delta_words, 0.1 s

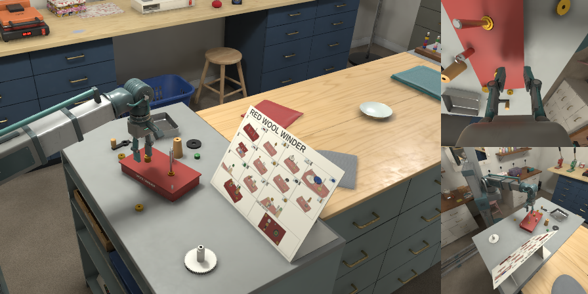R -226 876 1244, 0 100 0, -68 0 -74, 35. Base. Camera 986, 2 56 83, 100 -4 0

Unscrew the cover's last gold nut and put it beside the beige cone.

R left 1 up 2 away 63 cw 31 B500500500
